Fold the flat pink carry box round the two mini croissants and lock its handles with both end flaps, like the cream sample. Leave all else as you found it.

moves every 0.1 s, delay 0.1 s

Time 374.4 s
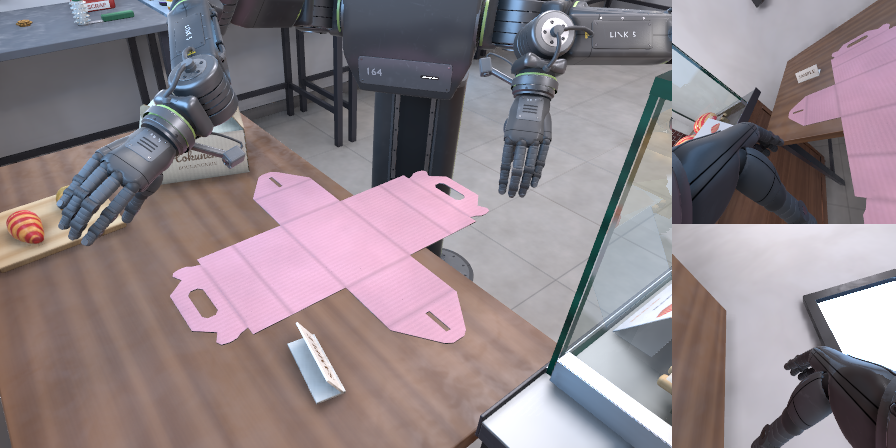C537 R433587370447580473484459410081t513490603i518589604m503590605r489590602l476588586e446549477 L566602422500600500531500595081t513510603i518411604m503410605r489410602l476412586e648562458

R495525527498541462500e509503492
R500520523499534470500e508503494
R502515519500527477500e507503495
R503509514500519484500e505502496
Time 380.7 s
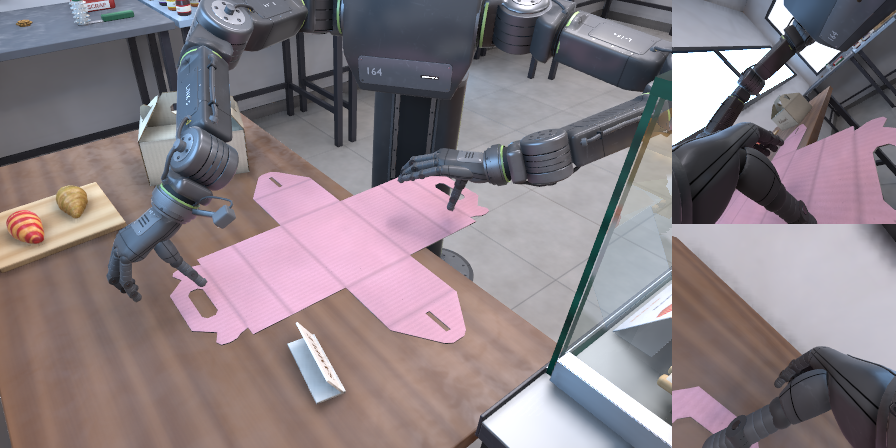C537 R432623381488599493419486443066t550474588i519553606m503552601r489552601l475553594e450562472 L539620438453586517581550470081t513510603i518411604m503410605r489410602l476412586e643577453

Rt511501495i499488495m500490496r502488493l503493498
Rt512502492i500492495m500490496r501490494l501496498
R500500502t511501492i500494496m501492497l501498498 L500500501
R502503503499500499500t511500490i500496496r500497498l501498498 L500507501
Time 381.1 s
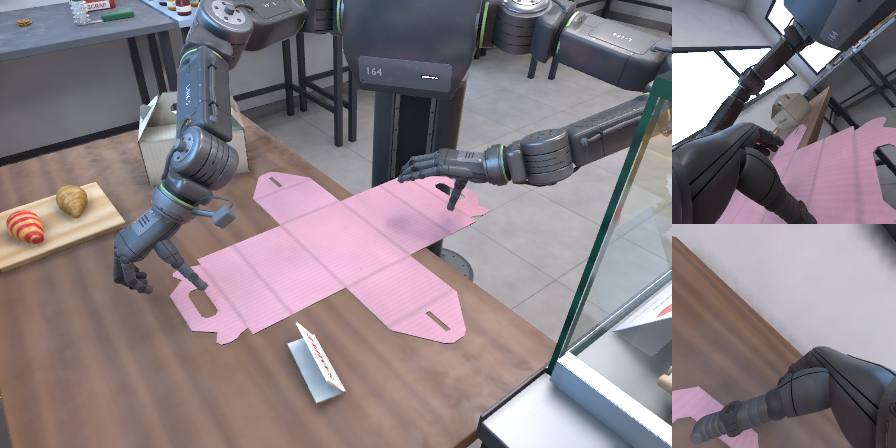C537 R432623381488599493419486443047t563479584i517537600m503540596r491536593l479543591e450562472 L539620438453586517581550470081t513510603i518411604m503410605r489410602l476412586e643577453

R503507503499499499500t509501493l501498498 L500515501
R503506503t510503491m500499499l502498498 L500518500
Rt510502490l502498497 L500517500
Rt509500487l502498497 L500515501
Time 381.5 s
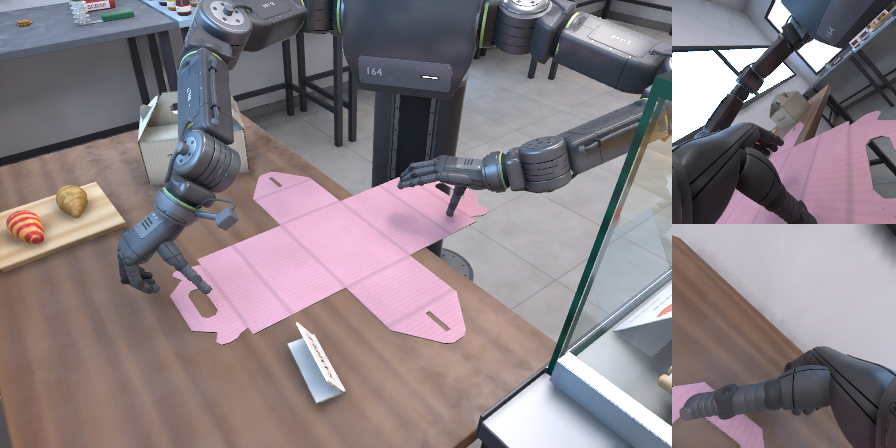C537 R433625382489599492419486442039t578483574i517533596m504535594r491534591l479540588e449562472 L539624438453586517581550470081t513510603i518411604m503410605r489410602l476412586e642580452

Rt508501488l502498497 L500513501
Rt506500489l502498497 L500508501
hold
hold
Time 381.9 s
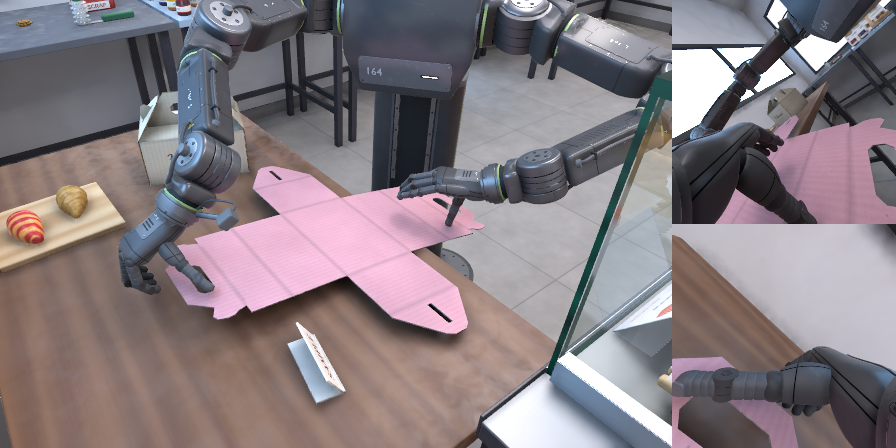C537 R433625382489599492419487442036t588485560i517533596m504535594r491534591l481537584e449562472 L539628438453586517581550471081t513510603i518411604m503410605r489410602l476412586e642581452

Rt501500499
Rl501500500
R501500502
R509503508
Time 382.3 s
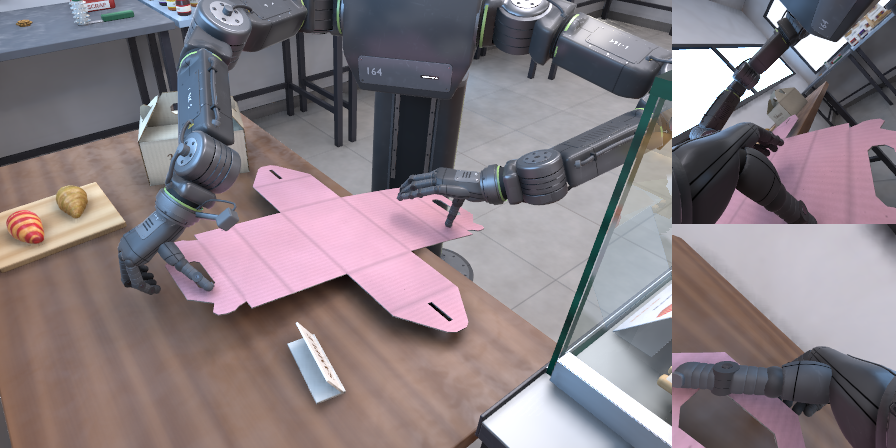C537 R433625382489599492419487442035t589486559i517533596m504535594r491534591l481536583e449562472 L539629438453586517581550470081t513510603i518411604m503410605r489410602l476412586e642581452

R517505514500501501500 L500500501
R521504517e492499505 Lt500501500
R520501516 L500498501e499496498
R514499510 L500487501500500499500
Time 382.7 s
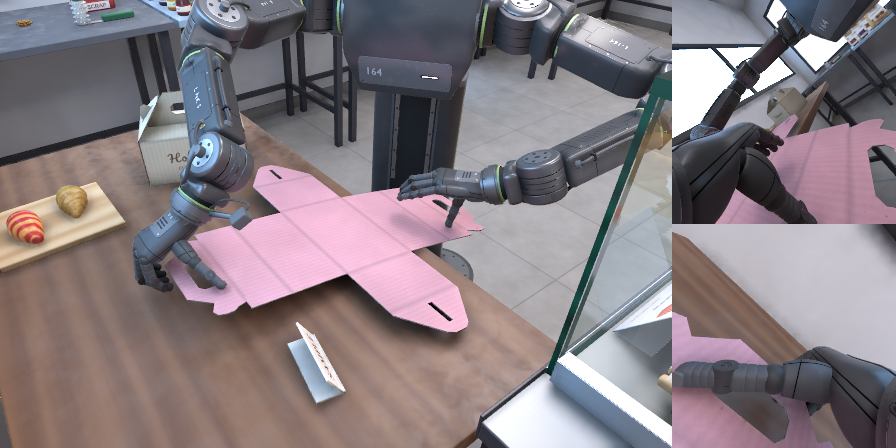C537 R439626386488599492419486443035t589486559i517533596m504535594r491534591l481536583e447561474 L539629438453586517581550470081t513510603i518411604m503410605r489410602l476412586e642581452

L500475500
L498464493499498497500
R501500502 L495461483498496494500
R500499502 L490470468498493489500
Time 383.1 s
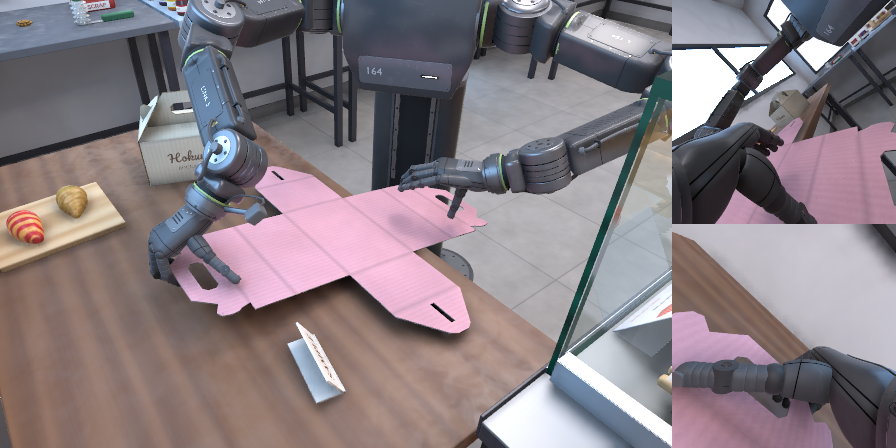C537 R441626387488599492419486443035t589486559i517533596m504535594r491534591l481536583e446560474 L539622437454587517582549471081t513511603i518411604m503410605r489410602l476412586e642578452

L486485455497490485500e475481476
R500497501 L483496446497489483500e467479471
R500496501 L483501443496488482500
R500495502 L483502442496488481500
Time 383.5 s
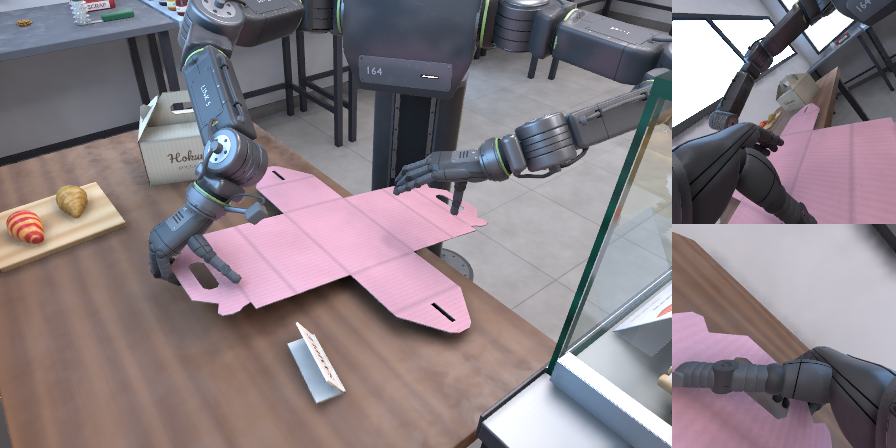C537 R441626387488599492419486443035t589486559i517533596m504535594r491534591l481536583e446560474 L536615423467594511591535478081t513511603i518411604m503410605r489410602l476412586e635571445

R500496502 L483502443495487481500
L481505445495488482500
L481511450495489484500e450488479
R500499501 L482519461497493489500e456497484
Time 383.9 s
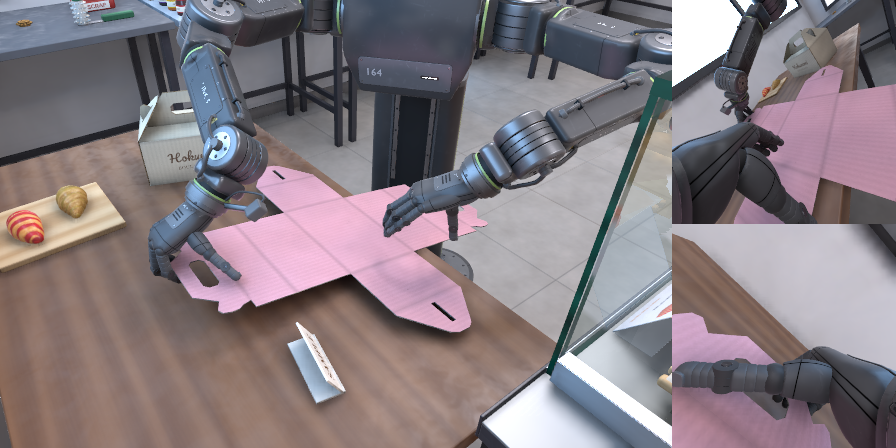C537 R441625387488599492419486443035t589486559i517533596m504535594r491534591l481536583e446560475 L530616403488599504599513491081t513511603i518411604m503410605r489410602l476412586e621565436

L484526474498496493500
L487529485
L489528491
L492520496
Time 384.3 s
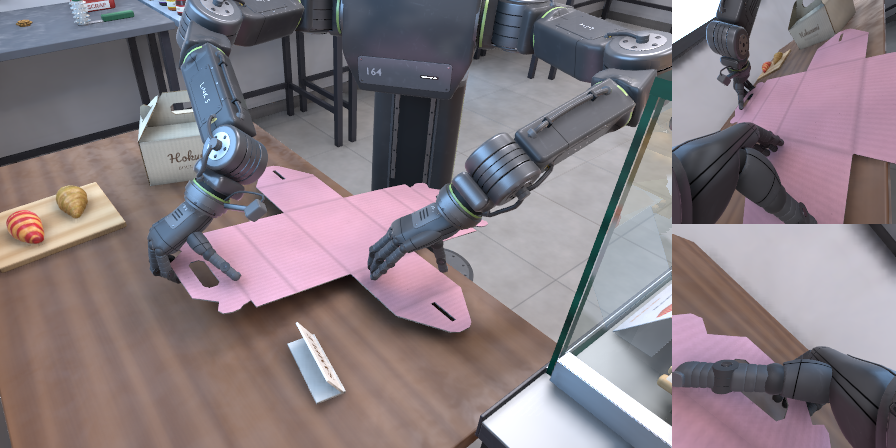C537 R441625387488599492419486443035t589486559i517533596m504535594r491534591l481536583e446559475 L525624391498600501600502497081t513511603i518411604m503410605r489410602l476412586e607565431

hold
hold
L500500501
hold
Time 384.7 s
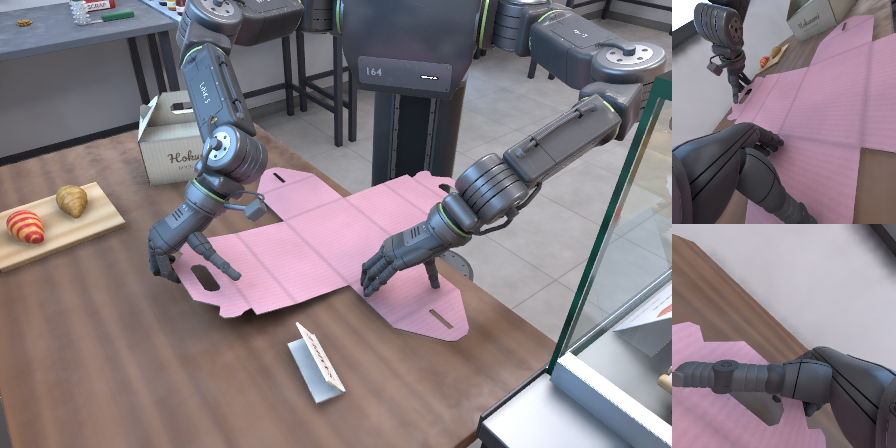C537 R441625387488599492419486443035t589486559i517533596m504535594r491534591l481536583e446559475 L523629390498600501600502497081t513511603i518411604m503411605r489410602l476412586e604568431

hold
L500502501
Ri500499499 L500504501
L500504501
Lt500499500
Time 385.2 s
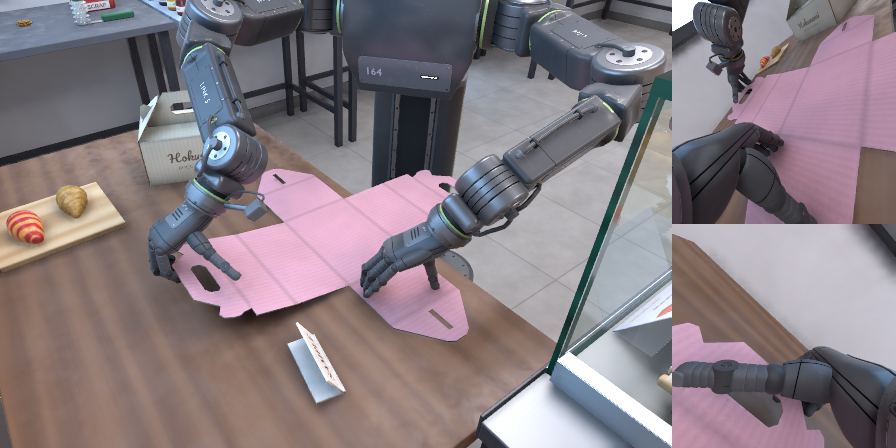C537 R441625387488599492419486443035t589486559i517533595m504535594r491534591l481536583e446559475 L523630390498600500600502497081t513511603i518411604m504411605r489410602l476412586e604569431

Ri500499500 L501503501
Ri500500501
hold
Ri500501501 L500503501m499500501
L500505501
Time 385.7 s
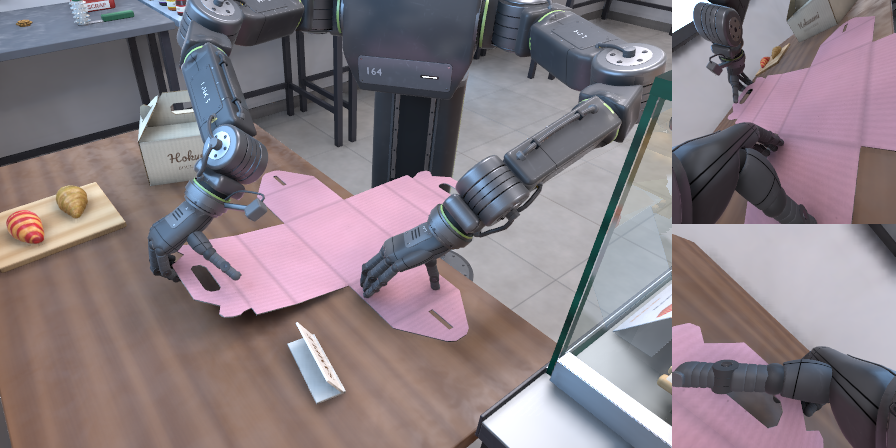C537 R441625388488599492419486443035t589486559i517533596m504535594r491534591l481536583e446560474 L523630390497600500600503497081t513511603i518411604m504410605r489410602l476412586e604569431

Ri500501499 L500506501
L500507501
Ri500499498 Lt500498501
Ri500498498 L500507501t500498500
Ri500497499 Lt500497500
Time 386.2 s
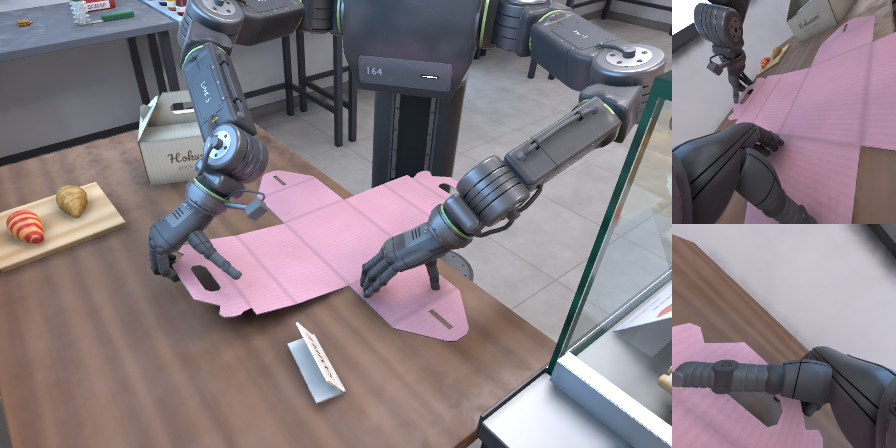C537 R441625388488599492419486443036t589486559i517534595m504535594r491534591l481536583e446560474 L523630390497600500600503497081t513511603i518411604m504410605r489410602l476412586e604570431

R501497501 Lm498500501
R505484505i500498501 Lt501495501
R510470509i500499501 Lt501494502m498500501
R515458513i500499501 Lt501493502
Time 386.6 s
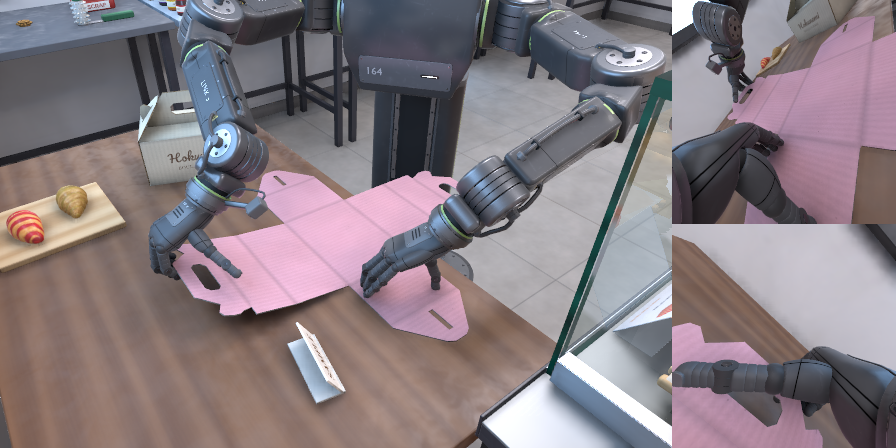C537 R442623388488599492419486443035t589486559i517533595m504535594r491534591l481536583e446559475 L523630390497600500600503497081t513511602i518411604m504410605r489410602l476412586e604570431

R519454515 Lt501492502
R524453517i500500499e500465511 Lt501492502
R526456519i500500498e506460510 L500508501t501493502
R526462519i500501498e511458509 L500508501500499499500
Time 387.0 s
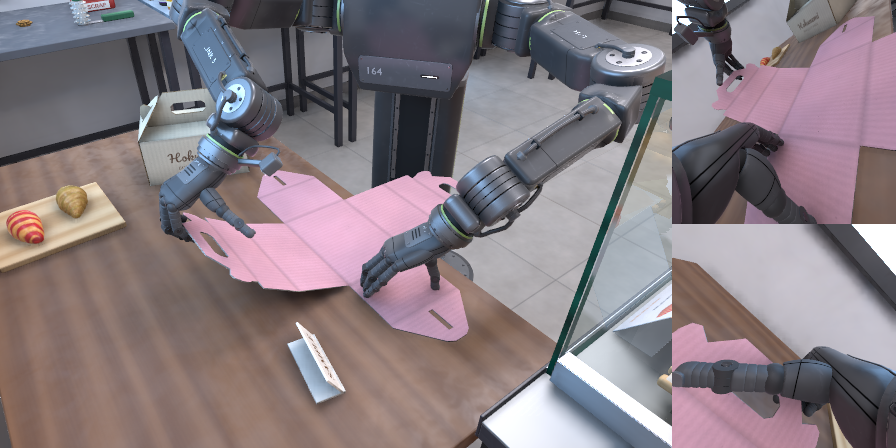C537 R448608393488599491419486443035t589486559i517533597m504535594r491534591l481536583e444549478 L523630390497600500600503497081t513511603i518411604m504410605r489410602l476412586e604570431

R522470517r500499499e510466508 Lt501495501
R514482511i500501501r501499498e507480505
Rr501498498 L500507501t501496501
Rr500498498
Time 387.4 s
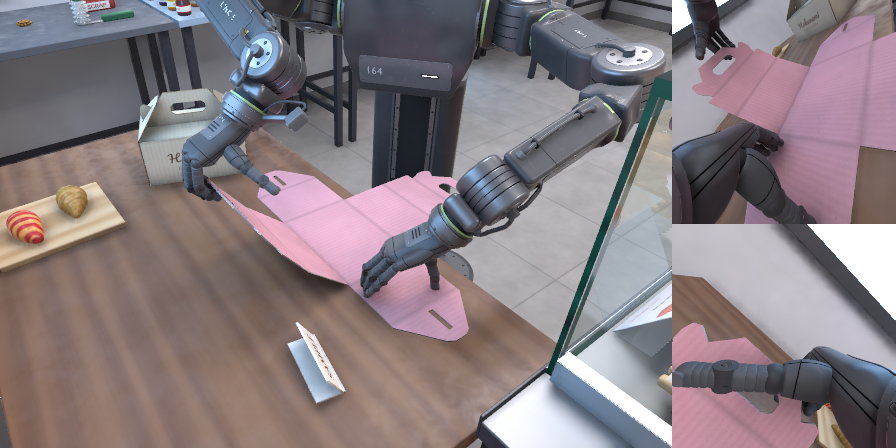C537 R456597399488599491419485443035t589486559i517533594m504535594r491534591l482536583e446537482 L523630390497600499600503497081t512510603i518411604m504410605r489410602l476412586e604569431

Rr501498498 L500508501
Rr500498499
Rr500499500
Rr500501501 Lt502496501m498501502
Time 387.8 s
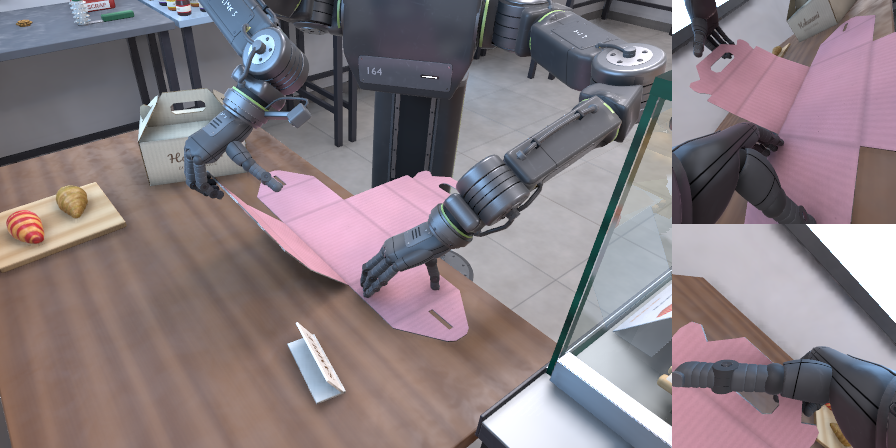C537 R457596399488599492419486443035t589486559i517534596m504535594r491533590l482536583e447536482 L523630390497600499600503497081t512510603i518411604m504410605r489410602l476412586e605569431

R500500499r500502502
R500501498r500502502
Rr500502501
Rr499500500
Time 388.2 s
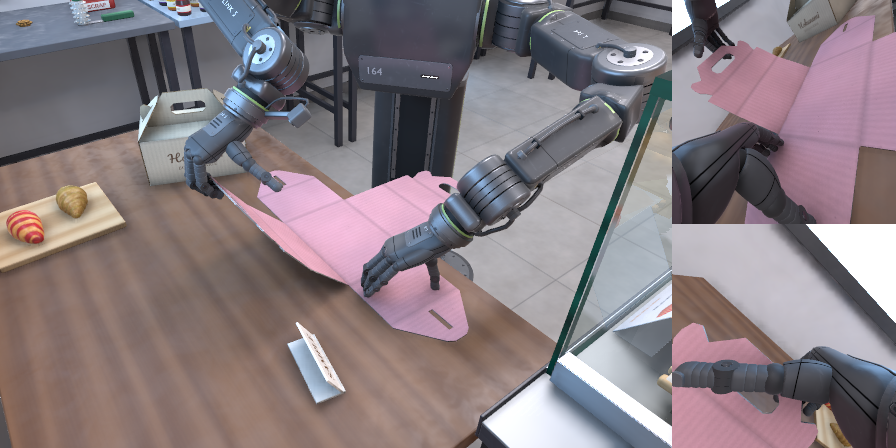C537 R457596399488599492419486443035t589486559i517534596m504535594r491535592l482536583e447536481 L523630390496600499600503497081t512510603i518411604m504410606r489410602l476412586e605569431

R499500500r500499498 Lm497501501
hold
Rr501498498 Lm497502500
Rr500497498
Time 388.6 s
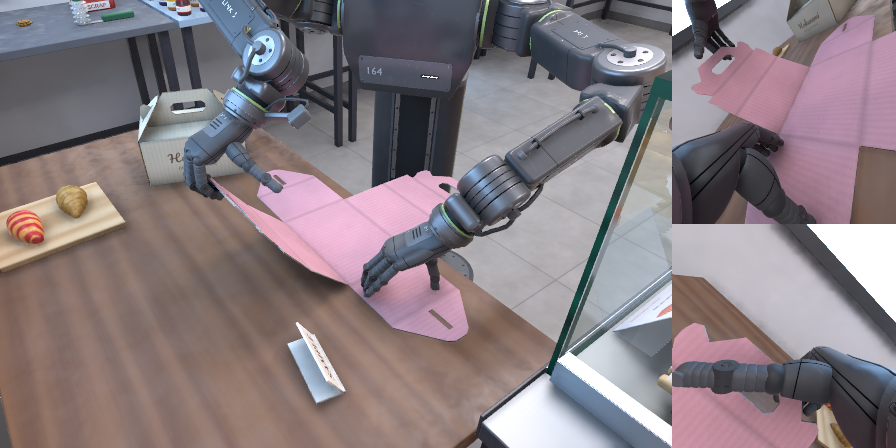C537 R457596399488599492419486443035t589486559i517534596m504535594r491535592l482536583e447537481 L523630390496600499600504497081t512510603i518411604m503410606r489410602l476412586e605570431

Rr501496498
Rr501496498 Lt503496501
R502498502t485497518i501515509m499511511r498516512l495509508
R507494506500500499500t460498536i501514509e505489503 Lm498502501
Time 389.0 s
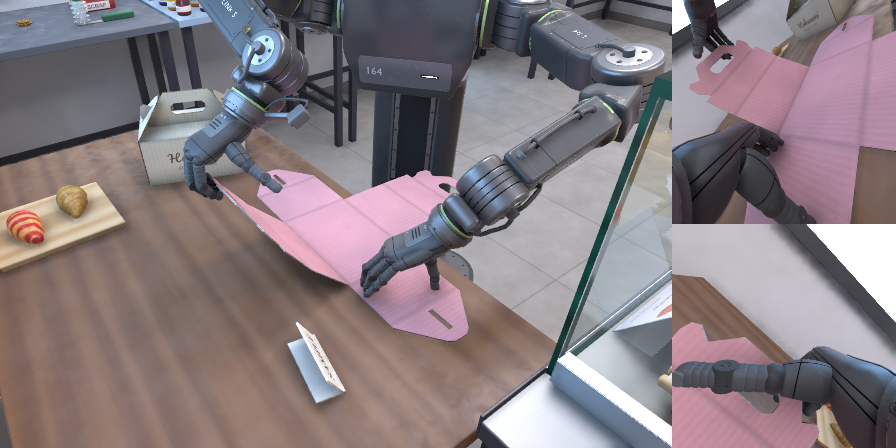C537 R456596399488599492419486443035t589486559i517534596m504535594r492532590l482536583e447537481 L523630390497600499600503497081t512510603i518411604m503410605r489410602l476412586e605569431

R512490511501500498500t434506542m499509509e507483505
R515487514t437511529i500506502m500500503r500506502l499501502e508480507
R516487515501500498500m500497501e509480507
R517488515501500498500l500499500e510480507
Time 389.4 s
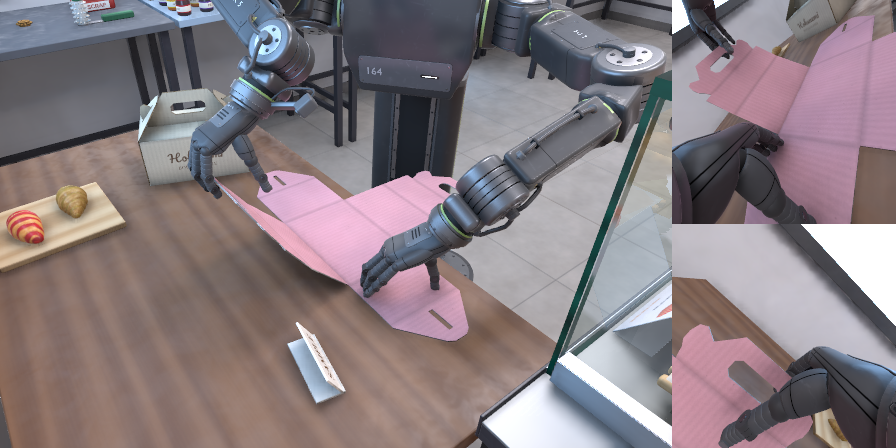C537 R460594402490599492419487443047t531487602i518548605m503545605r489549602l477545591e449532483 L523630390497600499600503497081t512510603i518411604m503410605r489410602l476412586e604569431

R517489515t495505500m500499499 Lt503496501
R517490515502500498500t499506500m500499499
R518492516e509485506
R518494517t500505500e513482506
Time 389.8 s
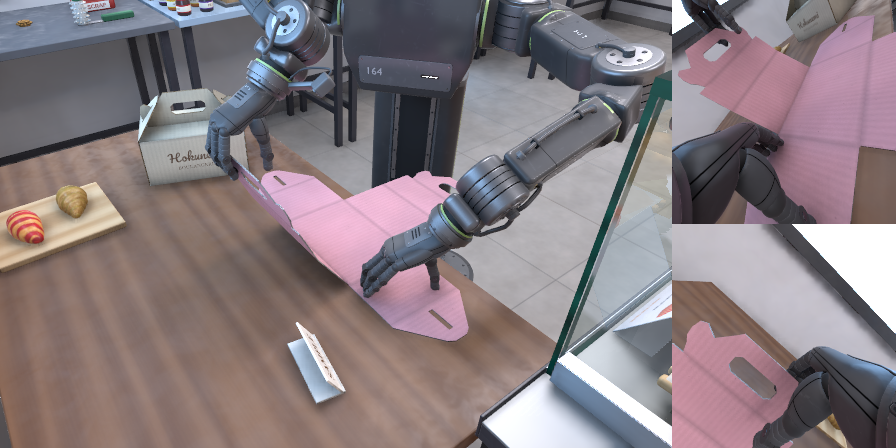C537 R467589407492599493419490443037t513497604i517550605m503544606r490550602l479544591e452524486 L523630390497600499600503497081t512510603i518411604m503410605r489410602l476412586e604569431

R519496517t499505500e512484506 Lt504496501m498503502
R519498517t499506500m500498499l497501501e511487505
R519499517t500506500e514486505
R519500517500501500500t500509500e517485505
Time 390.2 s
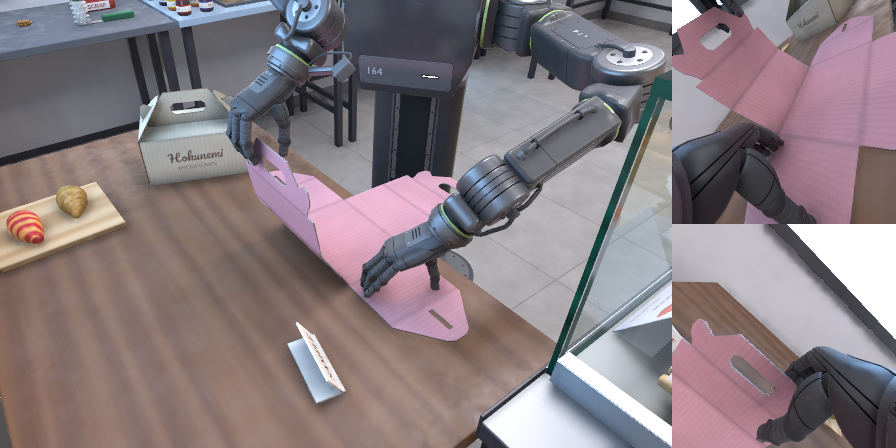C537 R474587413492600494419490443032t512504604i517550605m503545606r490550602l481543591e456518489 L523630390497600499600503497081t513510603i518411604m504410605r489410602l476412586e604569431

R519501517499501500500t500511500e516487504
R520501516499500501500t500512500
R518501514499500501500t500511500
R515500511t500510500
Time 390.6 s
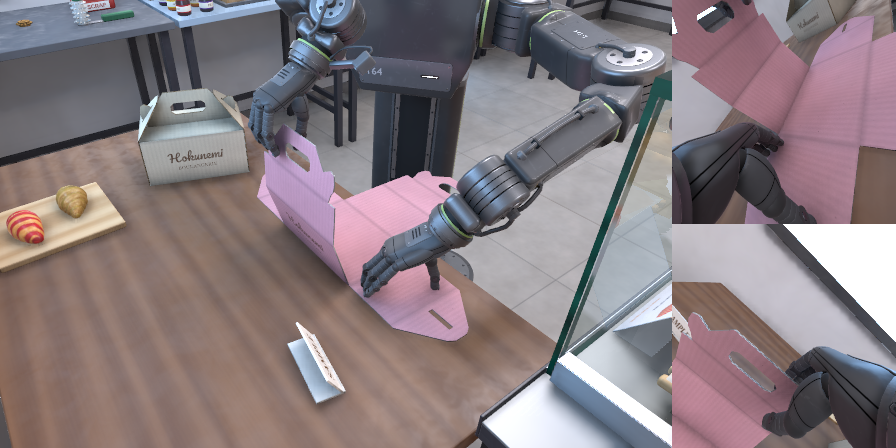C537 R480587418492599493418489443021t513514605i517550605m503544605r490550602l477545592e460515490 L523630390497600499600503497081t513510603i518411604m503410605r489410602l476412586e604570431

R510500507500500501500t500508500
R505500504t500508500
Rt500507500 Lm498504501
Rt500506500
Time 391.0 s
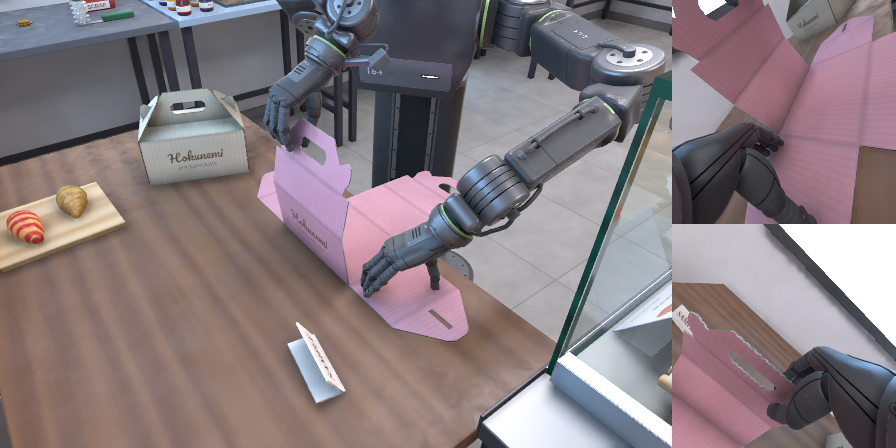C537 R484587421490599493419488443010t513524605i517550605m503544605r490550602l477545592e463513490 L523630390497600499600503497081t513510603i518411604m503410605r489410602l476412586e604570431

Rt500506500
Rt500506500 L500508501
Rt500506500
Rt500503499i500499500l500499500
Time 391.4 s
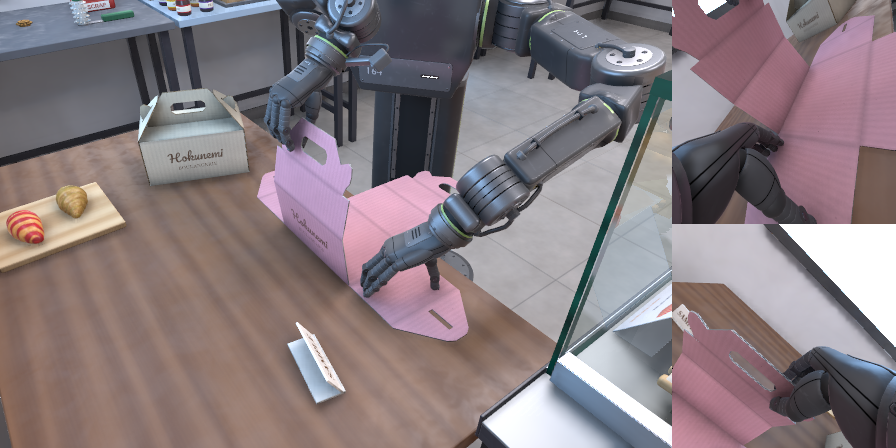C537 R484587421490599493419488443003t513531605i517550605m503544605r490550602l477545592e463513490 L523630390497600499600503497081t513511603i518411604m503410605r489410602l476412586e604570431

Rt501511496i500495499m501495498r500499500
Rt502518491i500490496m501492496r500498499l500498499
Rt502521490i499489496m501491495r500497499
Rm500489494l501498499
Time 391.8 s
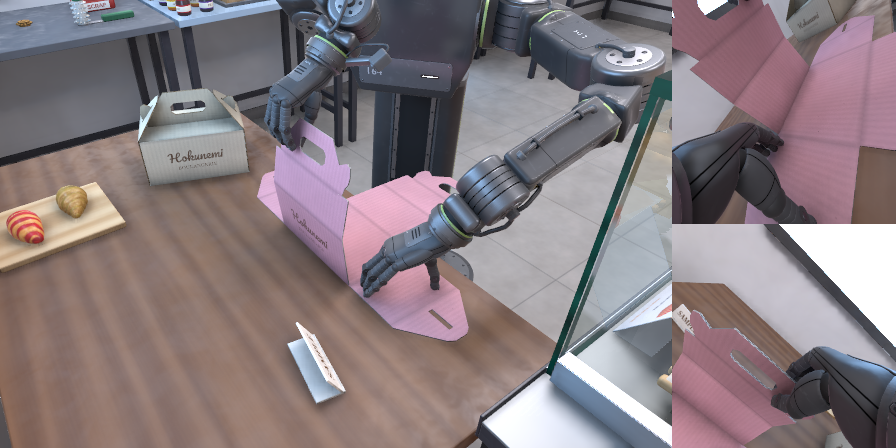C537 R484587421490599493419488443000t513535604i518546604m504545606r490549602l477544592e463513490 L523630390497600499600503497081t513511603i518411604m503410605r489410602l476412586e604570431

Rt502520491 Lm497504501
hold
Ri500494497r500499500
hold
hold
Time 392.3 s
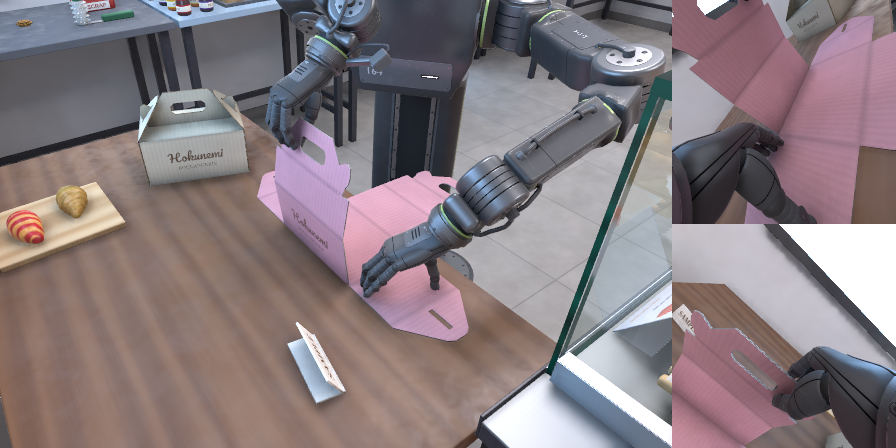C537 R484587421490599493419488443000t512535604i517544603m501544606r490546601l476543592e463513490 L523630390497600499600503497081t513511603i518411604m503410605r489410602l476412586e604569431

hold
hold
Rm503489495r501499500l500499500
Lm498504502
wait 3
Ri500495498m503489493l500498500
hold
hold
Rt501521490m498490495
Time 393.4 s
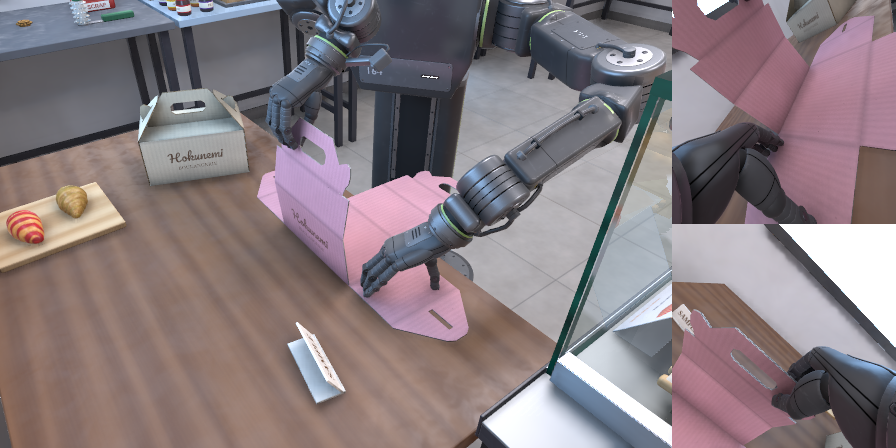C537 R484587421490599493419488443000t513534604i517544603m507544605r490545601l476543592e463513490 L523630390497600499600503497081t513511603i518411604m503410605r489410602l476412586e604570431

hold
hold
hold
Rm497489494l501499499
hold
hold
hold
Lm498505501
Rt502521490i500496498m497488493l501498499
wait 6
Ri500496499m498487493l502498499
hold
hold
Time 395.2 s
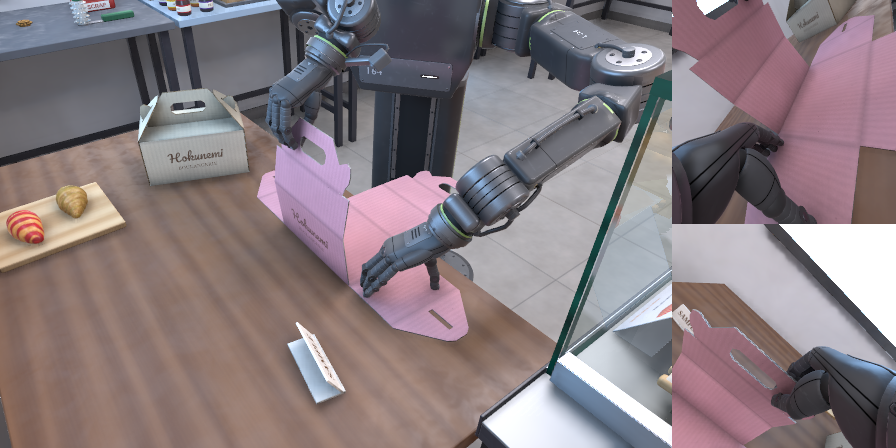C537 R484587421490599493419488443000t513535604i517544603m506544605r490545601l477543592e463513490 L523630390497600499600503497081t513511603i518411604m503410605r489410602l476412586e604570431

hold
Lt504496500
Rt503520491m500488493r500499500l501499499
Lt504495501m498504502
hold
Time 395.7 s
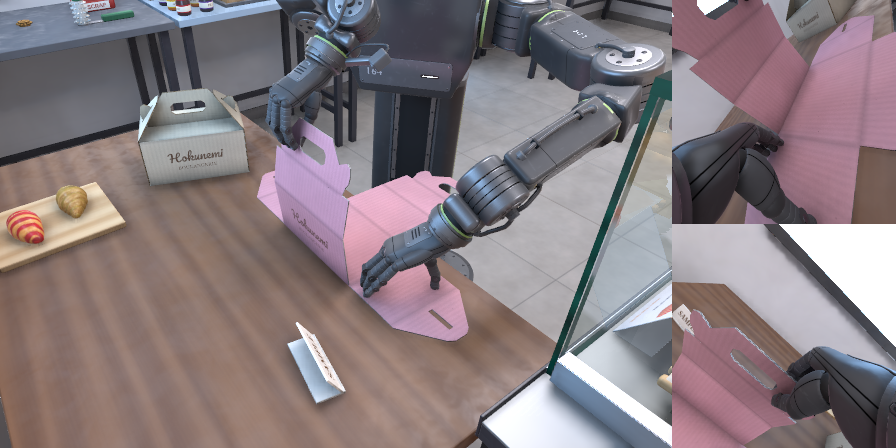C537 R484587421490599493419488443000t513535604i518544604m503544606r490545601l477543591e463513490 L523630390497600499600503497081t513510602i518411604m503410605r489410602l476412586e604570431

Rm502490495l501500500 Lt503496501
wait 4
Rr500499499l499500500
Lm498505501
hold
hold
Rm503489494l500499500
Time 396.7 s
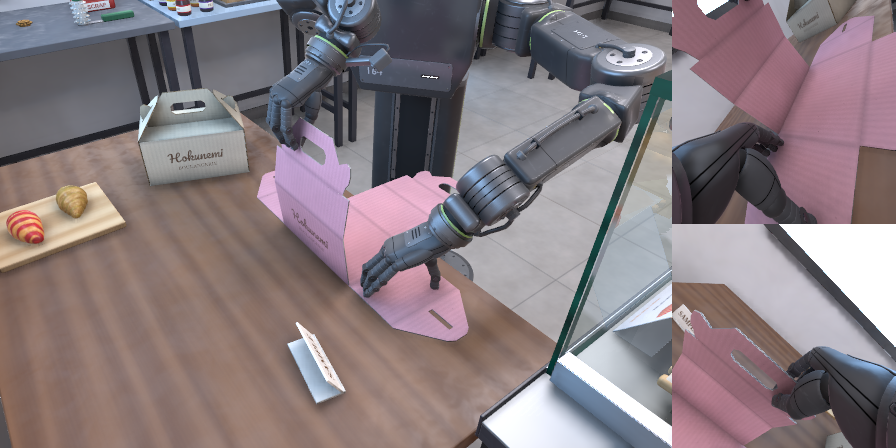C537 R484587421490599493419488443000t513534604i518544604m501544606r490545601l477544592e463513490 L523630390497600499600503497081t513510602i518411604m503410605r489410602l476412586e604569431

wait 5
Rt503520491m503488493l499499500
hold
hold
hold
Lm498505502
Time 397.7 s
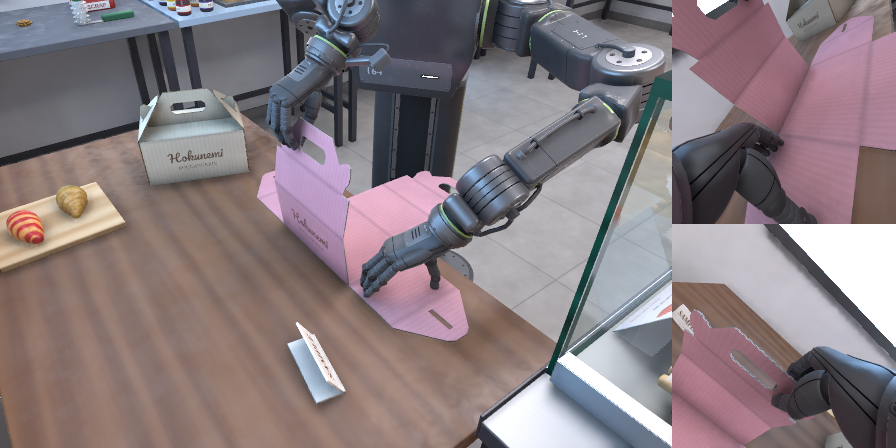C537 R484587421490599493419488443000t513534604i518544604m505544606r490545601l476543592e463513490 L523630390497600499600503497081t513510602i518411604m503410605r489410602l476412586e604569431

Rm500487492l499498500
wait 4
Rm501488493l501499499
hold
hold
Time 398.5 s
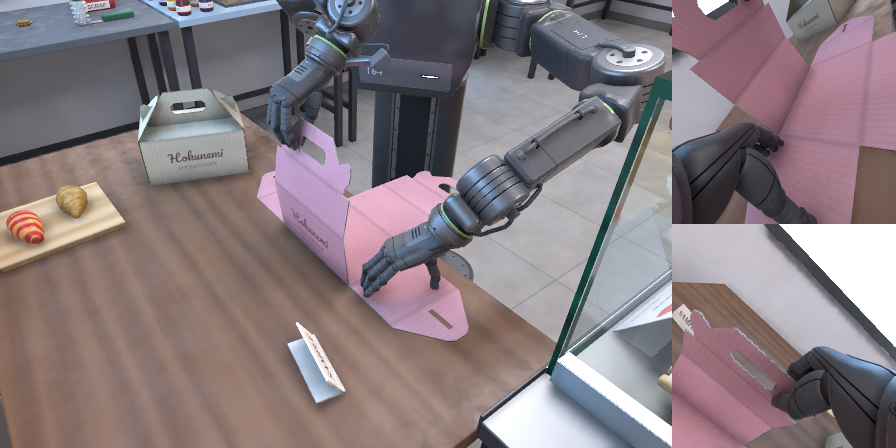C537 R484587421490599493419488443000t513534604i518544604m503544605r490545601l476543592e463513490 L523630390497600499600503497081t513510602i518411604m503410605r489410602l476412586e604570431

Rt502520491m500487492
hold
hold
hold
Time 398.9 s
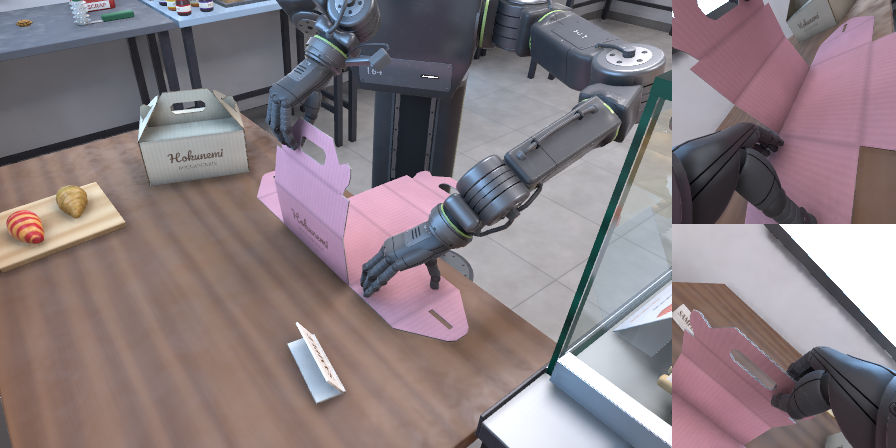C537 R484587421490599493419488443000t513534604i518544604m503543605r490545601l477543592e463513490 L523630390497600499600503497081t513510602i518411604m503410605r489410602l476412586e604570431

R502501502497501503500m502488493 Lm498506501
R506503505494501507500
R512505509493500510500
R516506511493500510500e533491498
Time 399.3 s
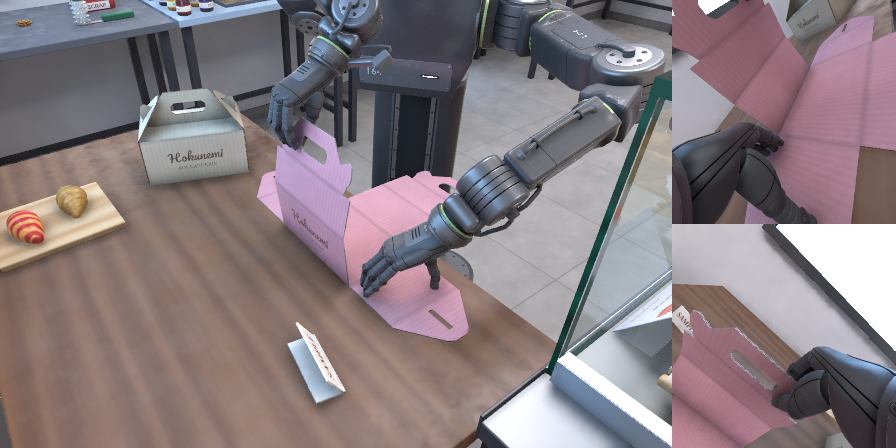C537 R485587422487599490419483443000t513534604i518544604m504544605r490545601l476543592e465513490 L523630390497600499600503497081t513510602i518411604m503410605r489410602l476412586e604570431

R516508511498500503500e529490501
R514509510503501496500
R512511509507501490500 Lm498505501
R512514509509501487500m500487492
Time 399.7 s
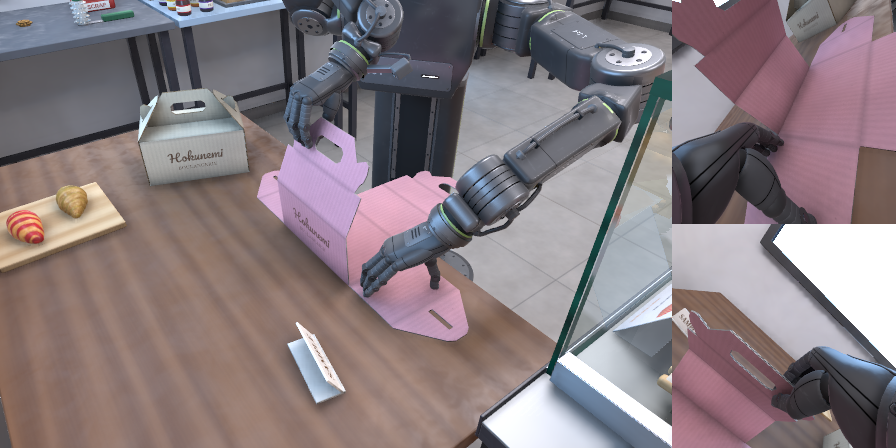C537 R490589425481597486421476444000t513534604i518544604m504544605r490545601l477542591e473510490 L523630390497600499600503497081t513510602i518411604m503410605r489410602l476412586e604570430

R512519509509500487500
R512523509508500488500
R513529510e495515486
R516532511501501498500 Lm499506502
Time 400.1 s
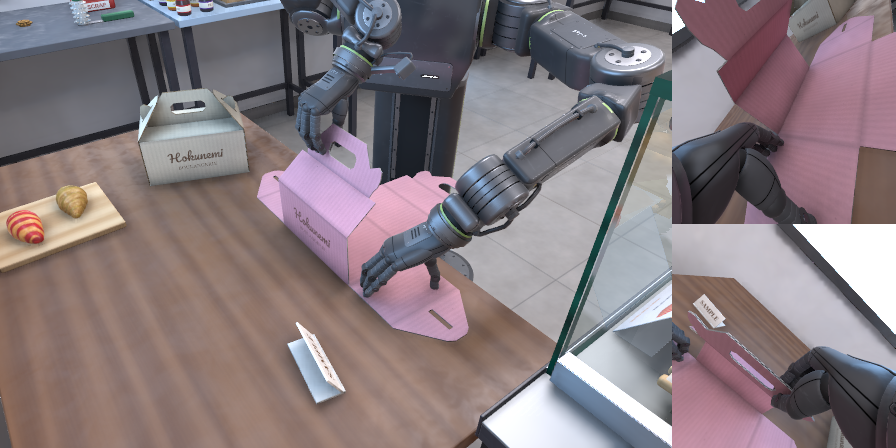C537 R495594429494600496418493443000t513534604i518544604m504544605r490544601l477542591e470512489 L523630390497600499600503497081t513510602i518411604m503410605r489410602l476412586e604570430

R517532512497500505500
R518530513494500509500e530513480
R519528513492500511500e530518478
R518527513491500511500e532521478
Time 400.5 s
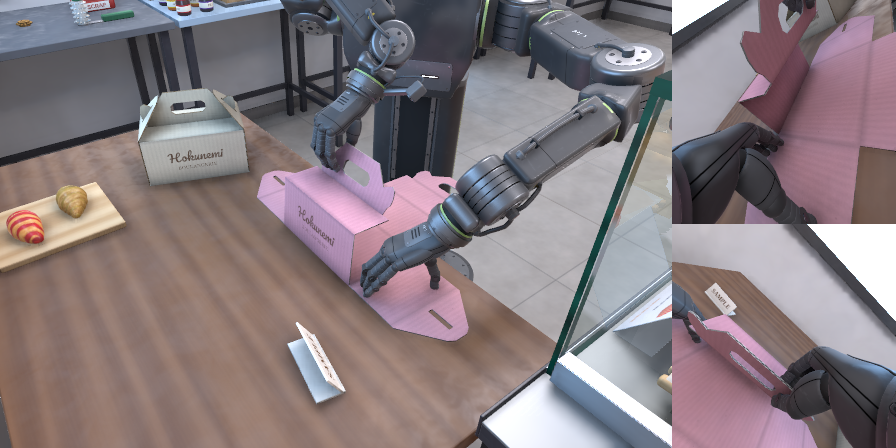C537 R500604433491599494419489443000t513534604i518544604m504544605r490544601l477542591e476516483 L523630390497600499600503497081t513510602i518411604m503410605r489410602l476412586e604569431

R517526512492500511500e540518483
R515523511493500510500e545513489
R510516507e534507495
R505508504e518504498
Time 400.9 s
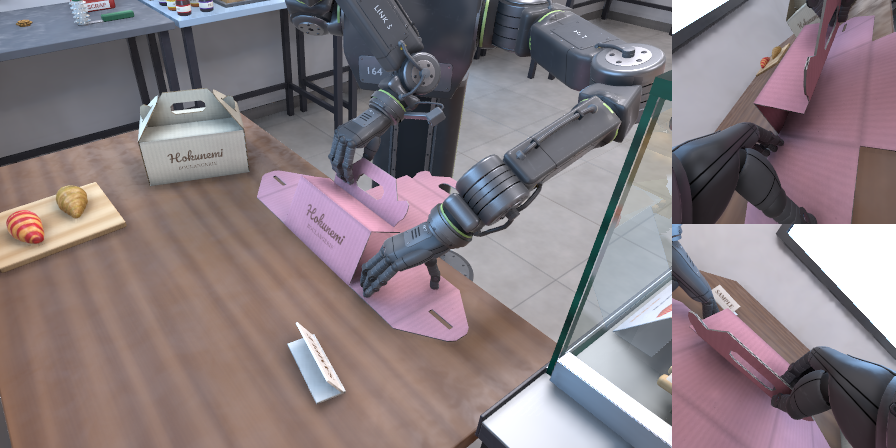C537 R506613437477596484422472445000t513534604i518544604m504544605r490544601l477542591e489522477 L523630390497600499600503497081t513510602i518411604m503410605r489410602l476412586e604570431

R501503501499501500500e505502499
hold
hold
hold
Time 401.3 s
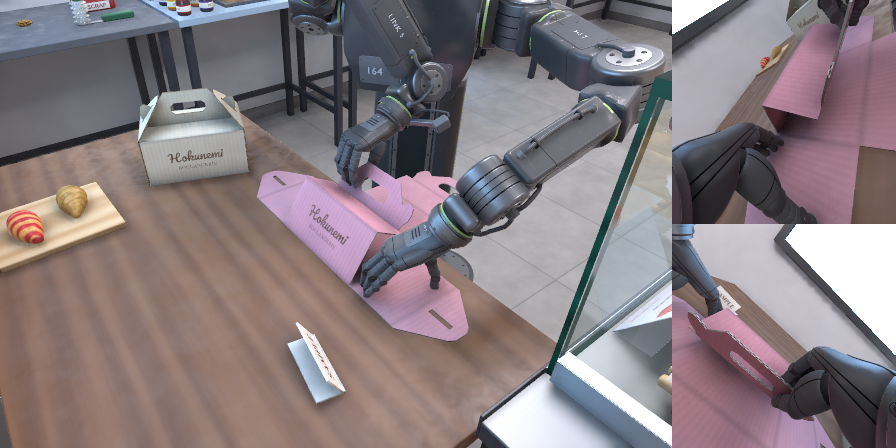C537 R507615438475595482422469446000t513534604i518544604m504544605r490544601l477542591e493523476 L523630390497600499600503497081t513510602i518411604m503410605r489410602l476412586e604570431

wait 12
R499501500500500500500
hold
hold
Lm499507502
hold
hold
hold
hold
hold
hold
hold
hold
R489490492502500497500t502513495i500498499m500491495e477496502
R479480485504500494500t500503499i500499500m500498499e456493505
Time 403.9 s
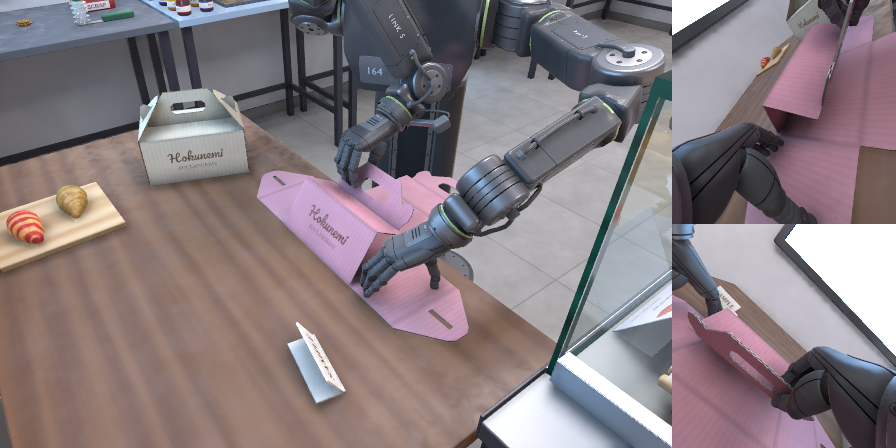C537 R507615438475595482422469446000t513534604i518544604m504544605r490544601l477542591e493523476 L523630390497600499600503497081t513510602i518411604m503410605r489410602l476412586e604570431

R469471478506500491500t500499500i500501500m500501500r500501500l500501500
R465468476507500490500t500499500i500502500m500502500r500502500l500502500e451483520
R462466474508500489500t500499500i500503500m500503500r500503500l500503500e454483524
R461466475508500488500t500499499i500503500m500503500r500503500l500503500e454489524
